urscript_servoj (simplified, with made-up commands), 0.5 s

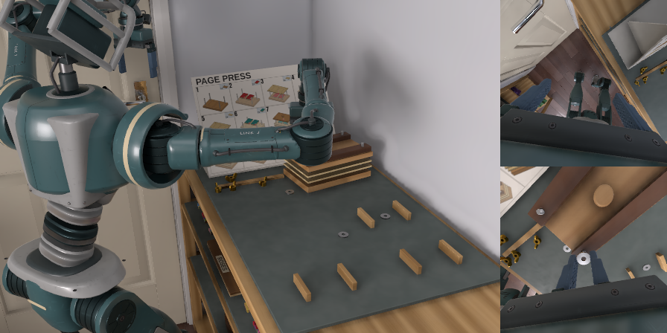R joints 89 61 -76 91 90 -103 3, 478 -361 136, -1 0 -100, 46 -89 -1, 23. L joints 138 37 -106 100 -51 98 -120, 389 150 310, 0 0 -100, 0 -100 0, 110. Torso joints 370. Base. Camera -705 -947 708, 75 50 -43, 54 -84 -4
right: servoj([1.5555, 1.0675, -1.3301, 1.5949, 1.5754, -1.8020, 0.0445])
right: rq_move(202)
left: servoj([2.4104, 0.6399, -1.8549, 1.7390, -0.8838, 1.7068, -2.0917])
left: rq_move(0)
set_torso([0.370])
set_base([0.000, 0.000, 0.0000])

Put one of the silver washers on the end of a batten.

right: servoj([1.5306, 1.0791, -1.3325, 1.6064, 1.5655, -1.7698, 0.0419])
right: rq_move(215)
